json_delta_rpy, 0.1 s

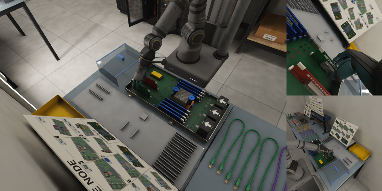R 457 -51 52, 2 -8 -100, 100 4 1, 27, tips 12 19 105, 17 59 105, 4 59 106. Base. Camera 822 309 684, -42 -40 -81, -63 77 -5

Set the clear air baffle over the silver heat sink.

{"arm": {"position": {"x": -0.1, "y": -0.8, "z": 11.2}}}
